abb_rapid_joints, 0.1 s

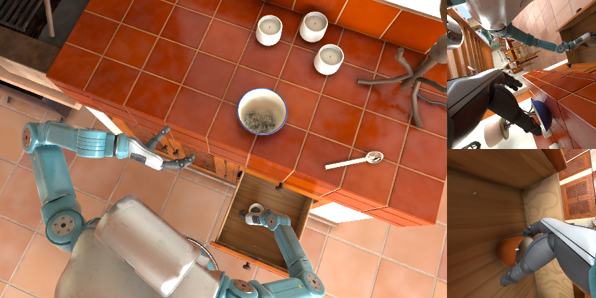R joints 44 47 -65 83 82 -37 -114, 456 -239 357, 42 0 -91, -45 87 -21, 96, tips 15 -10 124, 21 103 125, 4 103 125. L joints 98 50 -38 138 91 -57 -53, 489 61 975, 78 -45 -42, 50 87 0, 95, tips 15 8 124, 21 -102 126, 5 -102 126. Torso joints 50. Camera 305 -156 1857, 24 10 -97, 37 -93 -1
T_ROB_R: MoveAbsJ [43.6,47.2,-65.4,83.0,82.3,-37.2,-113.7], vmax, fine, tool0;
T_ROB_R: g_MoveTo 96.0;
T_ROB_R: Set_thumb [15.3,-9.8,123.6];
T_ROB_R: Set_index [21.1,103.1,124.9];
T_ROB_R: Set_middle [3.8,103.0,124.9];
T_ROB_L: MoveAbsJ [98.2,50.4,-37.6,138.3,91.2,-56.8,-53.2], vmax, fine, tool0;
T_ROB_L: g_MoveTo 94.6;
T_ROB_L: Set_thumb [14.7,7.7,124.4];
T_ROB_L: Set_index [21.4,-101.7,125.6];
T_ROB_L: Set_middle [4.6,-102.2,125.6];
Set_torso [50.3];

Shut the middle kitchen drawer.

T_ROB_R: Set_thumb [15.2,-9.7,123.6];
T_ROB_R: Set_index [21.1,103.0,125.0];
T_ROB_R: Set_middle [3.9,103.2,124.9];
T_ROB_L: g_MoveTo 95.2;
T_ROB_L: Set_thumb [14.7,7.9,124.6];
T_ROB_L: Set_index [21.3,-102.2,125.5];
T_ROB_L: Set_middle [4.7,-102.6,125.4];
